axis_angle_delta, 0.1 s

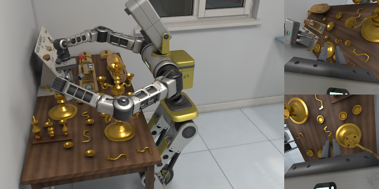R 520 -139 1001, -11 24 -96, 99 -10 -13, 9. L 497 55 1036, -28 -74 -61, -25 67 -70, 24. Base. Camera 484 1371 1743, -21 -84 -50, -97 25 -1

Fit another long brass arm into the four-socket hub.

right position: 1.8 -2.2 -0.8; rotation: -0.38 0.02 -0.92 17.8; gripper: 0.0
left position: 0.0 0.0 0.0; rotation: -0.53 0.79 -0.31 0.1
